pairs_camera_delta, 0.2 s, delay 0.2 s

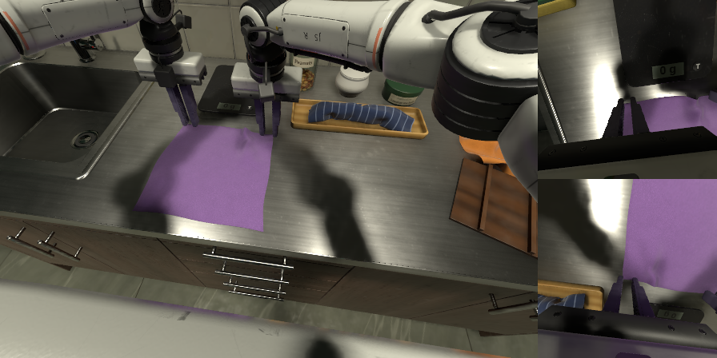R 0 -121 593, 2 46 89, -99 -12 8, 20. L -200 -150 616, 0 57 82, 99 12 -8, 15. Base. Head 8 55. Camera 1341, 0 -58 -82

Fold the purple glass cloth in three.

R: position x=-3 y=+1 z=+2 rotation rx=-0.1 ry=+0.0 rz=+0.0 grip=-6 | L: position x=+4 y=+2 z=+3 rotation rx=+0.0 ry=-0.1 rz=-0.1 grip=-6 | base forward=+0 left=+0 turn_left=+0.0 | head pan=-0.1 tilt=+0.0
